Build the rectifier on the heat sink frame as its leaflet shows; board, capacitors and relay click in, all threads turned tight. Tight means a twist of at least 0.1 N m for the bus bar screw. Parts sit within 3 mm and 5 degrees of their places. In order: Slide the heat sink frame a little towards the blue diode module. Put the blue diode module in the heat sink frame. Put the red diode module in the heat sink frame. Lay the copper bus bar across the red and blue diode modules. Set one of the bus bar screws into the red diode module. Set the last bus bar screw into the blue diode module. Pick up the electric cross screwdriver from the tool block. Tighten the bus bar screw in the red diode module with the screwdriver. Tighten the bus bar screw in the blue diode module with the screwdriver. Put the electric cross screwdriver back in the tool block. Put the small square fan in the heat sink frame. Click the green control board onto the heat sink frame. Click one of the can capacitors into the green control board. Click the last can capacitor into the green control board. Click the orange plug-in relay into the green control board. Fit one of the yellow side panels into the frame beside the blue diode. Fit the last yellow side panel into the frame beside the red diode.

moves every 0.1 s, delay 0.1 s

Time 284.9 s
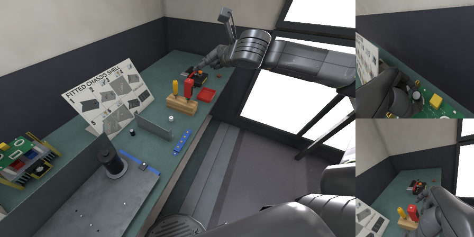C547 R522564381433564538549500587047t515504625i515589625m506544574r490540566l479539560e610544307 L323618315476591534582501557014t514474625i515434626m507456568r490459562l479460555e363552240 E484547

L498500501t501508500i500491500m500500502r500500502l500500502
L499487501m500501503l500501503
L502475503m500500504r500500502
L515475508500502499500r500500502l500501502
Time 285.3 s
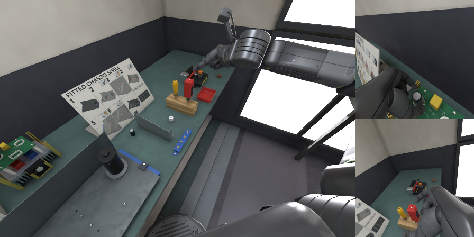C547 R522564381433564538549500587047t515504625i515589625m506544574r490540566l479539560e610544307 L323615315476591534582501557025t515481625i515425626m507456570r490459563l478460557e363551240 E484547

L529481514500505499500m500500502
L538492519500507500500r500500502
L543502521500507500500e503494510
L545506521500507500500m500500501e505493516
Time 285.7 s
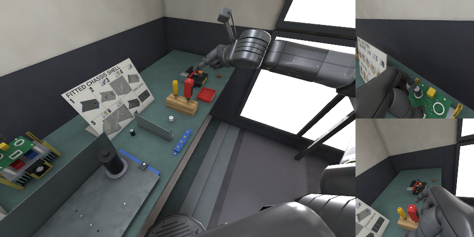C547 R522564381433564538549500587047t515504625i515589625m506544574r490540566l479539560e610544307 L335606320478591536586500552027t515482625i515424626m507457574r490459565l478461559e363548241 E484547

L546506521500508500500
L546505521500508499500
L545505520500507499500
L545506521500507499500
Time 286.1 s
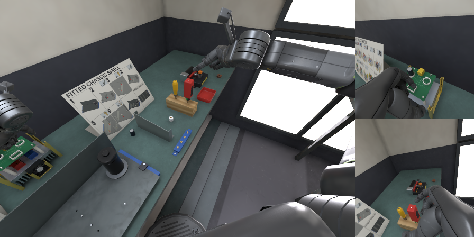C547 R522565381433564538549500587047t515504625i515589625m506544574r490540566l479539560e610544307 L356608328482591538591500542027t515482625i515424626m507457574r490459566l478461559e366547249 E484547

L545506521500508500500
L544505521500508500500e514494526
L544505521500508499500
L545505521500507499500
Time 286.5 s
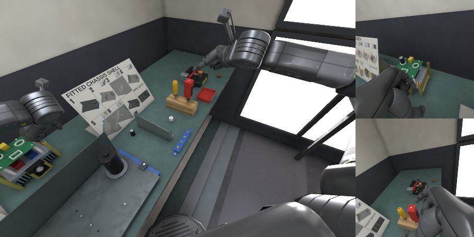C547 R522564381433564538549500587047t515504625i515589625m506544574r490540566l479539560e610544307 L376609337487591540595500531027t515482625i515424626m507457574r490459566l478461559e371546261 E484547

L546505520500507500500
L545505521500508500500
L544505521500508499500
L545505521500508499500
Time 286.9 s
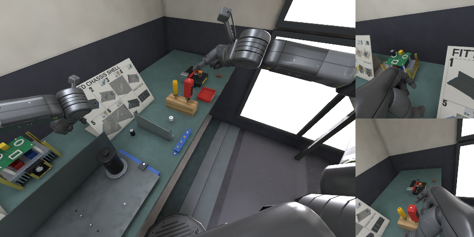C547 R522564381433564538549500587047t515504625i515589625m506544574r490540566l479539560e609544307 L397610346491591541598500520027t515482625i515424626m507457574r490459566l478461559e380546273 E484547

L545505521500507500500
L545506521500507500500
L545508521500508500500
L541514520501507499500
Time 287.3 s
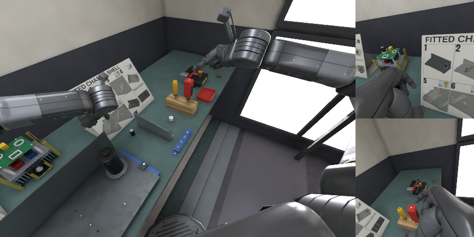C547 R522564381433564538549500587047t515504625i515589625m506544574r490540566l479539560e609544307 L417612355496591542600500509027t515482625i515424626m507457574r490459566l478461559e391548285 E484547

L536521518501506499500
L526530514500505500500
L517537511500503500500
L508542508
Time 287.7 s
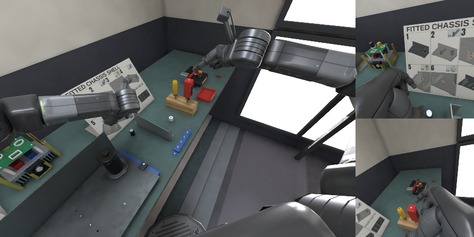C547 R521564381433564538549500587047t515504625i515589625m506544574r490540566l479539560e609544307 L433620362500591542600500500027t515482625i515424626m507457574r490459566l478461559e403553293 E484547

L502541506500501500500
L500536504
L499530502
L498518501
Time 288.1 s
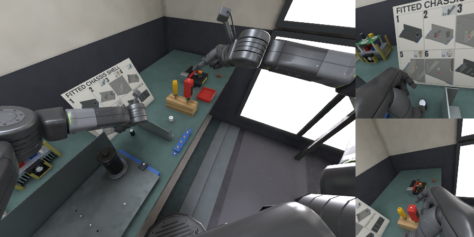C547 R521564381433564538549500587047t515504625i515589625m506544574r490540566l479539560e609544307 L436637365500591542600500499027t515482625i515424626m507457574r490459566l478461559e409563296 E484547

L499507501
hold
hold
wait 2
L499500501
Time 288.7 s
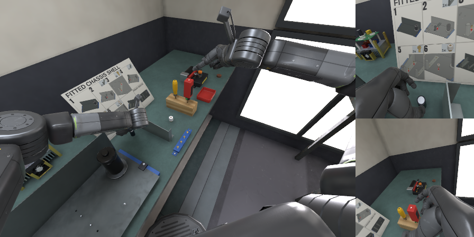C547 R521564381433564538549500587047t515504625i515589625m506544574r490540566l479539560e609544307 L436641365500591542600500498027t515482625i515424626m507457574r490459566l478461559e410566296 E484547

hold
hold
hold
L499511502
L499519504500500499500
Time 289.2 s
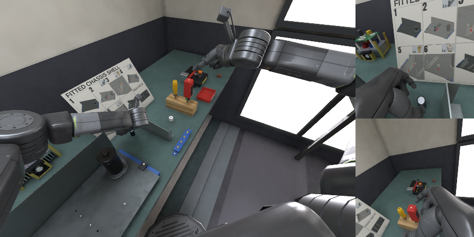C547 R521564381433564538549500587047t515504625i515589625m506544574r490540566l479539560e609544307 L436640365500591542600500498027t515482625i515424626m507457574r490459566l478461559e409566296 E484547

L500521504
L499519503
L499517503
L499514503
